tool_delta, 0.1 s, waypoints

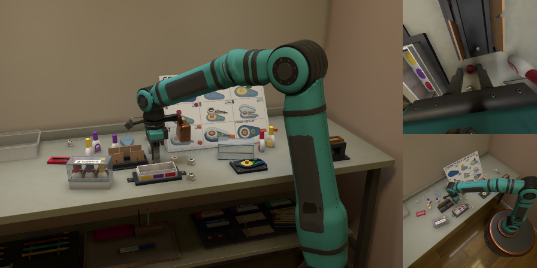R -166 644 1364, 0 100 0, -26 0 97, 32. Camera 661, 0 37 93, 100 1 0

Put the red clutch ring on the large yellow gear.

R500500499500500500477
